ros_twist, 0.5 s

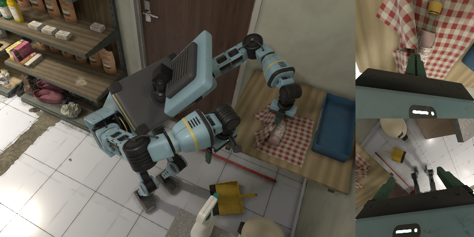R 470 28 229, 0 0 -100, 0 -100 0, 110. L 474 450 86, -1 0 -100, 93 36 -1, 2. Base. Camera 819 -479 1137, -49 41 -77, 64 77 0

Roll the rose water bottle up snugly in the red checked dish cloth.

right_twist: {linear: {x: 0.000, y: 0.000, z: 0.000}, angular: {x: 0.00, y: 0.00, z: 0.00}}
right_gripper: {position: 0.110}
left_twist: {linear: {x: 0.136, y: 0.051, z: -0.043}, angular: {x: 0.00, y: 0.00, z: 0.00}}
left_gripper: {position: 0.003}
cmd_vel: {linear: {x: 0.000, y: 0.000}, angular: {z: 0.000}}
